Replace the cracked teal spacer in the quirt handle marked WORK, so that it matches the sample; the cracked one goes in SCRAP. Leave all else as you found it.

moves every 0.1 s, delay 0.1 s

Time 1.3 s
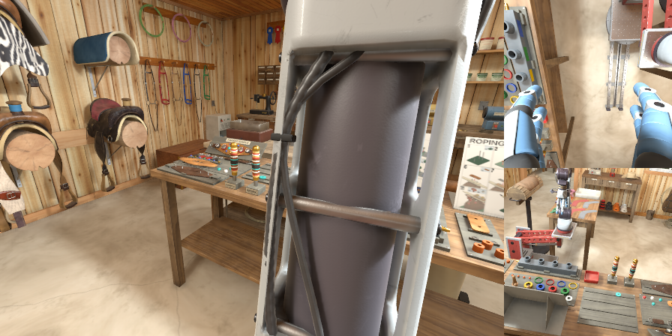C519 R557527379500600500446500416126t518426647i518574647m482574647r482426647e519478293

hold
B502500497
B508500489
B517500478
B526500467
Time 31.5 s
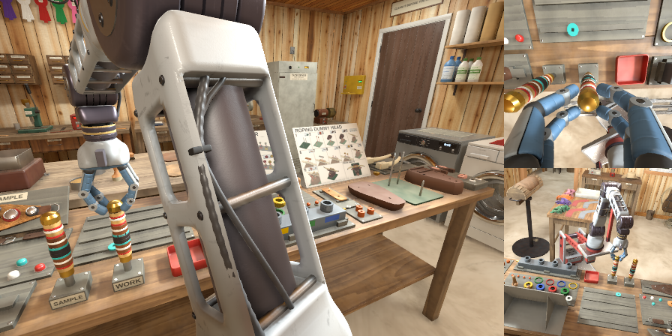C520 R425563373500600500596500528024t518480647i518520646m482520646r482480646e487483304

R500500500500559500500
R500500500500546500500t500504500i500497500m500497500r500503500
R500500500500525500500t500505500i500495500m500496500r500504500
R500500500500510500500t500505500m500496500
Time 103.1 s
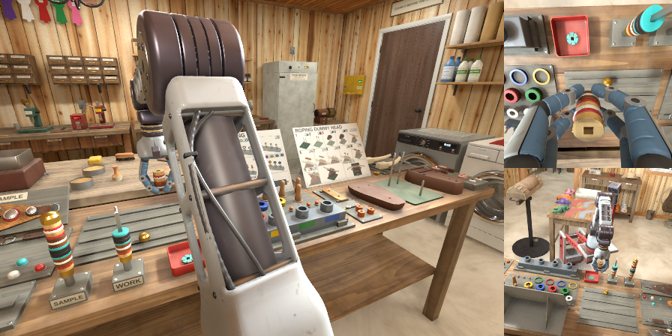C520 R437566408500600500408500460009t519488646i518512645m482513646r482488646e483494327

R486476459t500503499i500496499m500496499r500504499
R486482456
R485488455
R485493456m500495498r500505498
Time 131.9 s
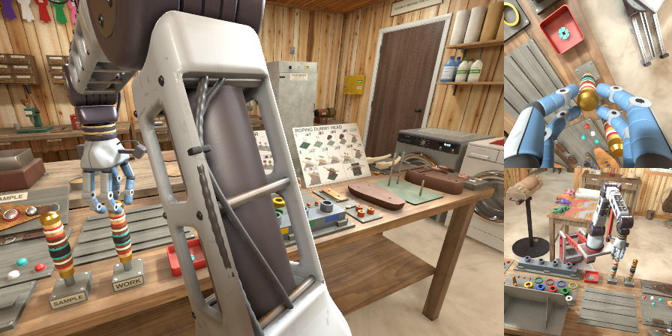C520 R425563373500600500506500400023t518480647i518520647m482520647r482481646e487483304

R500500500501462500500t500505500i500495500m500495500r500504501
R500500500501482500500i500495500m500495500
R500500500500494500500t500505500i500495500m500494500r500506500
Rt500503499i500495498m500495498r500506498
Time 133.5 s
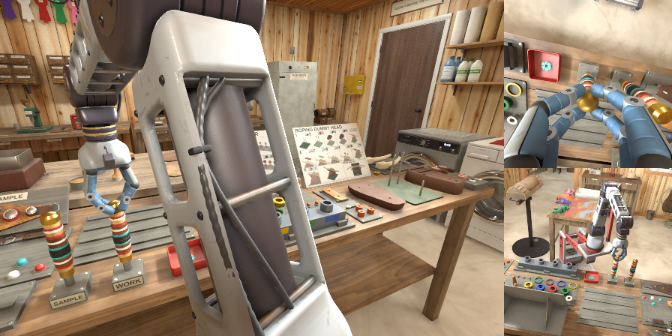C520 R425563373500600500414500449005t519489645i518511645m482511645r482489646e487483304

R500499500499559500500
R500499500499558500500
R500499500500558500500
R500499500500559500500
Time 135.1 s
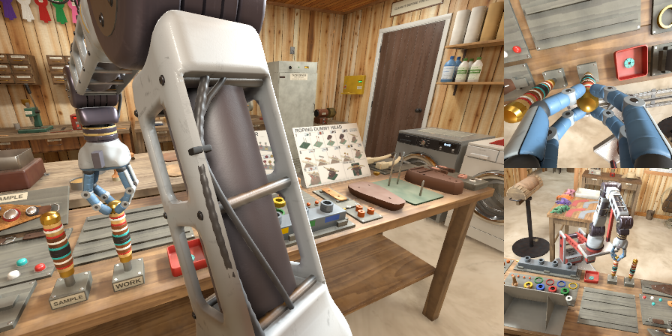C520 R425564373500600500599500514005t519489645i518510645m482511645r482489646e487483304

R500498500500555500500t499505498i500491497m500490496r500510496
R500498500500539500500t500502500i500497499m500497499r500504499
R500499500500522500500t500499500i500501500m500501500r500499500
R500499500500511500500
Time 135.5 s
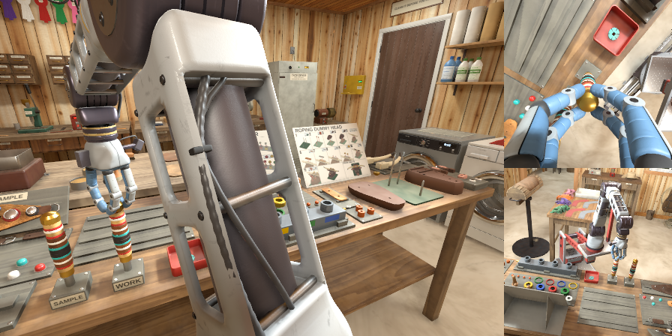C520 R425563373500600500586500448006t519489645i518511646m482511646r482488646e487483303

R500499500500501500500t500499499
R500499500500478500500t500499500i500501500m500500499r500499500
R500499500500454500500t500497500i500503500m500503500r500497500
R500499500500443500500t500495500i500504499m500505499r500496499
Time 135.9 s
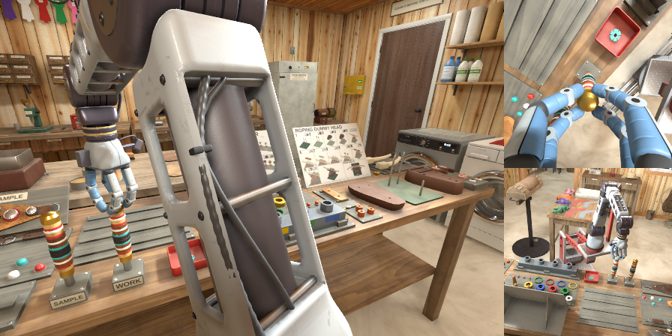C520 R425563373500600500593500464010t519487645i518514646m482513646r482486646e487483303

R500500500500440500500r500496499
R500501500500440500500t500498500m500503500r500498499
R500500500500441500500i500501500r500498500
R500500500501441500500t499499501i500502501m500502501r500498501
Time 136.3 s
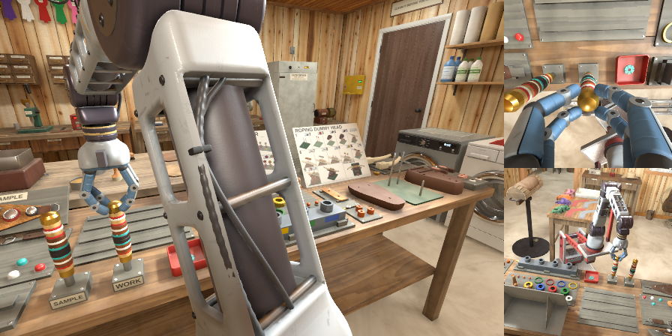C520 R425563373500600500587500550018t519483645i518517645m482517645r482482645e487483304

R500500500501440500500t499498501
R500500500500440500500i500502501m500502501
R500500500500441500500
R500500500500441500500
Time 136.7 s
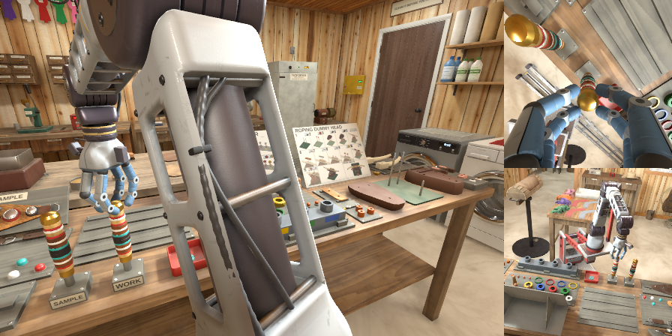C520 R425563373500600500515500599021t518481646i518519646m482519646r482481646e487483304

R500500500500440500500
R500500500500440500500
R500500500500441500500
R500500500500441500500
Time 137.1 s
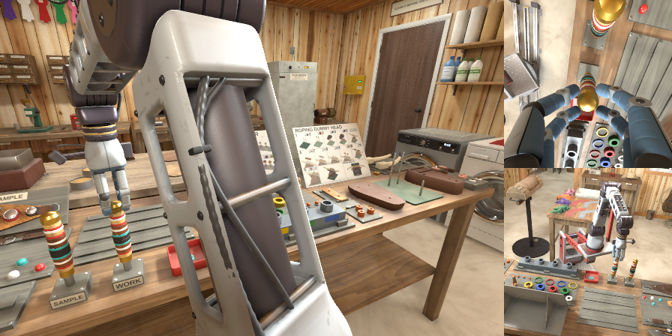C520 R425563373500600500432500574022t518481646i518519646m482520646r482481646e487483304

R500500500500441500500
R500500500500441500500
R500500500500440500500
R500500500500440500500
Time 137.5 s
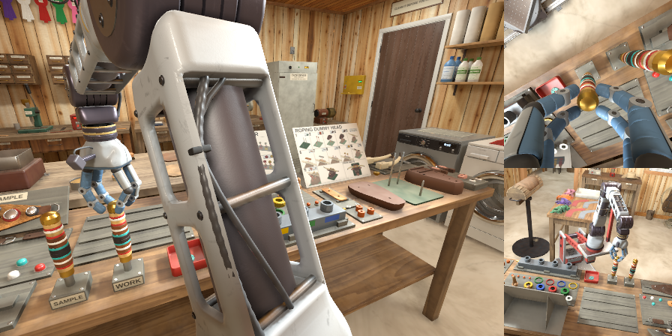C520 R425563373500600500400500494022t518481646i518519646m482520646r482481646e487483304

R500500500501441500500
R500500500501441500500
R500500500500440500500
R500500500500440500500
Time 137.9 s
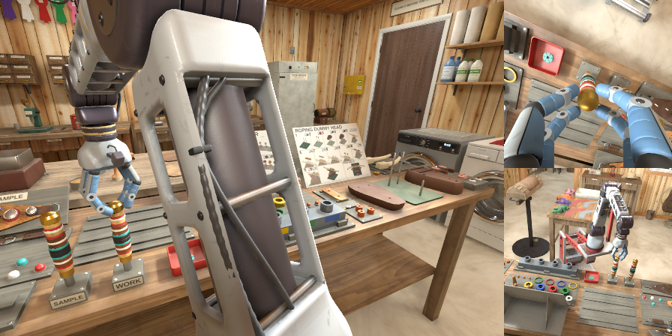C520 R425563373500600500442500418022t518481646i518519646m482520646r482481646e487483304

R500500500500441500500
R500500500500441500500
R500500500500444500500m500499500r500501500
R500500500500462500500t500504500i500496500m500496500r500504500
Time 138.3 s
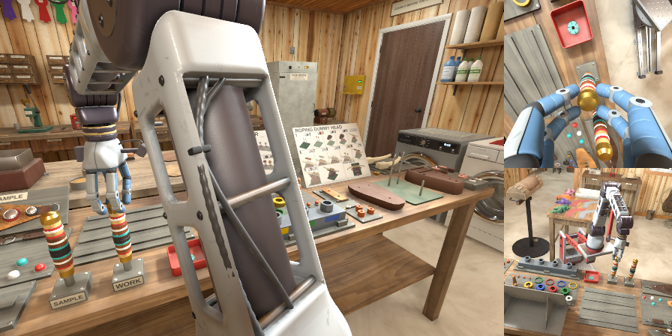C520 R425563373500600500527500404022t518481646i518519646m482520646r482481646e487483304

R500500500500482500500
R500500500500494500500m500496500r500504500
Rt500504500i500496500m500496500r500504500
Rt500501500i500497499m500496499r500503499
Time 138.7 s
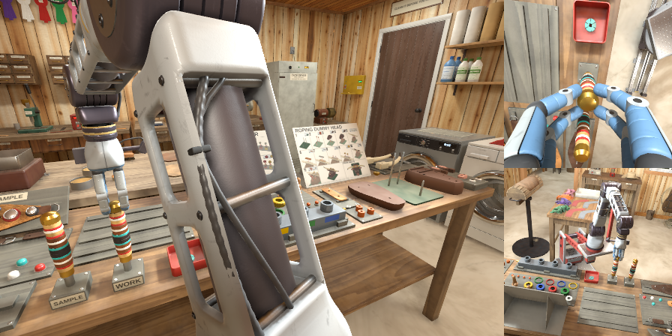C520 R425563373500600500551500414015t518485646i518515646m482516646r482485646e487483304

Rt500506498i500491497m500491497r500509497
R500500500500504500500t500509496i500486494m500485494r500514494
R500500500500524500500t500508497i500489496m500488495r500512495
R500500500500546500500t500505498i500491497m500491496r500509496
R500499500500557500500t500504498i500493497m500493497r500507497
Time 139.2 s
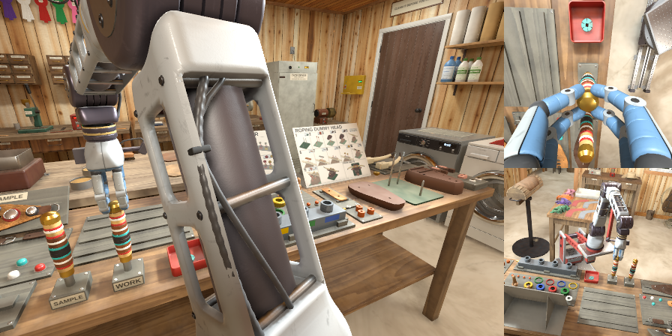C520 R425563373500600500538500407007t519488645i518511645m482511645r482489645e487483304

R500499500500559500500m500492497r500508497
R500499500500559500500t500505498i500491496m500490496r500510496
R500499500500559500500t499506497i500489495m500489495r500511495
R500499500500559500500t499507497m500488495r500512495
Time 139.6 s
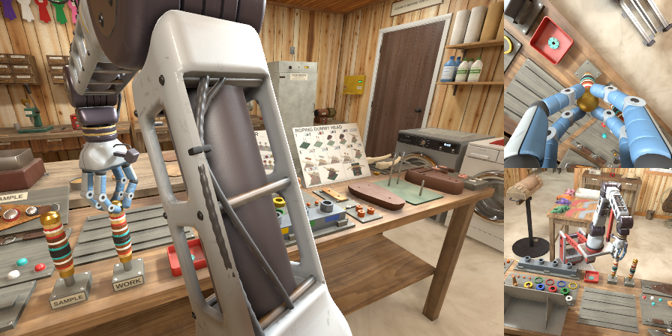C520 R425563373500600500454500411007t519488645i518511645m482511645r482489645e487483304

R500499500500559500500
R500499500499559500500
R500499500499558500500
R500499500500558500500
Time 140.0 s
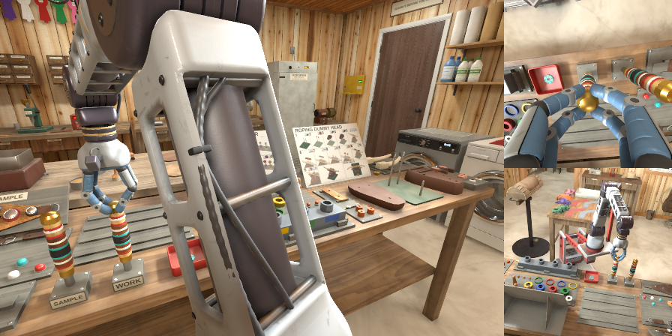C520 R425564373500600500402500480006t519489645i518511645m482511645r482489645e487483304

R500499500500559500500
R500499500500559500500
R500499500500559500500
R500499500500559500500
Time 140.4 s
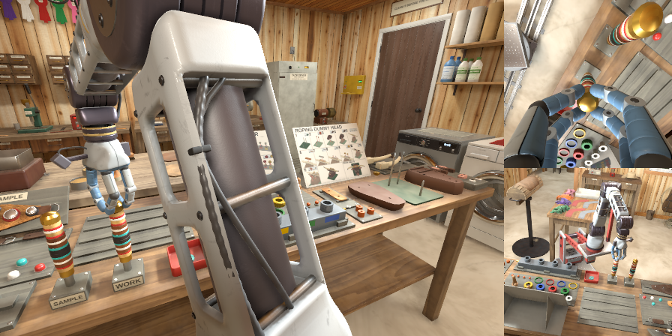C520 R425564373500600500422500563006t519489645i518511645m482511645r482489645e487483304

R500499500500559500500
R500499500500559500500
R500499500500559500500
R500499500500559501500
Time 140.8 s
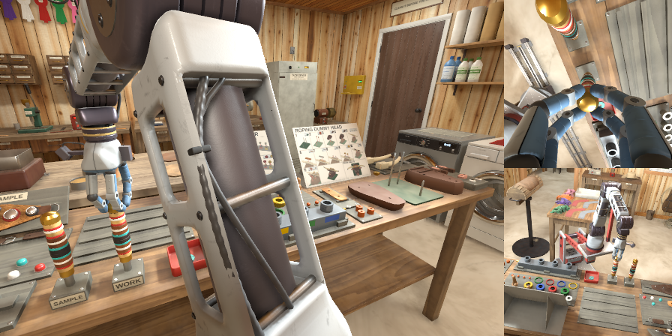C520 R425564373500600500499500600006t519489645i518511645m482511645r482489645e487483304

R500499500500559501500
R500499500500559500500
R500499500499559500500
R500499500500559500500
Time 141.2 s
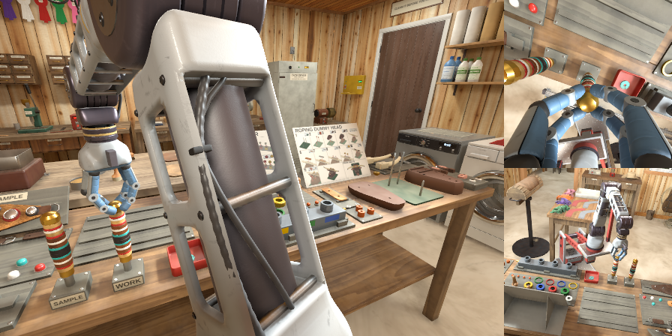C520 R425564373500600500577500564006t519489645i518511645m482511645r482489645e487483304

R500499500500559500500
R500499500500559500500
R500499500500555500500t500505498i500492497m500491496r500509496
R500499500500539500500t500502499i500497499m500497499r500503499
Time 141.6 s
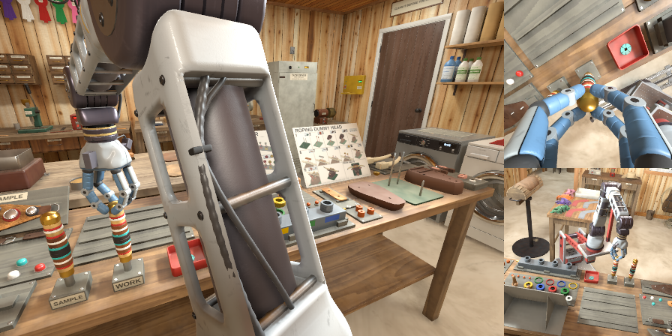C520 R425564373500600500598500481006t519489645i518511645m482511645r482489645e487483304

R500499500500522500500t500499500i500501500m500501500r500499500
R500499500500511500500
R500499500500501500500t500499500i500501500m500501500r500499500
R500499500500478500500t500499500i500501500
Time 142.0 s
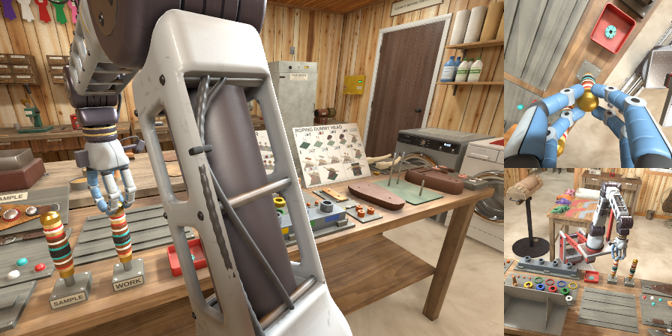C520 R425564373500600500582500443009t519487645i518512645m482513646r482487645e487483304

R500499500500455500500t500497500i500503500m500503500r500497500
R500500500500444500500t499496500i500503500m500504500
R500500500500442500500i500502499r500497499
R500500500500442500500t500499499r500499499
